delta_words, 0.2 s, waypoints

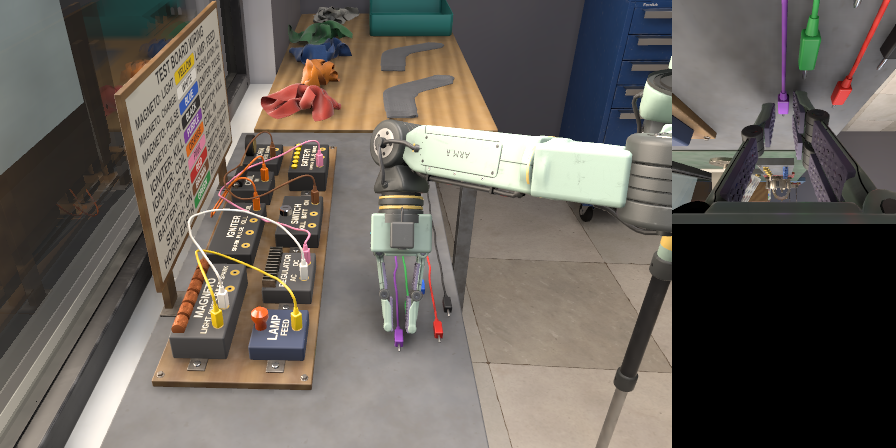R 81 563 659, -3 84 -54, 100 0 -5, 18. Base. Camera 594, -1 52 85, 100 2 0

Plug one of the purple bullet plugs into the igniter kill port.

R down 5 tipaway 0
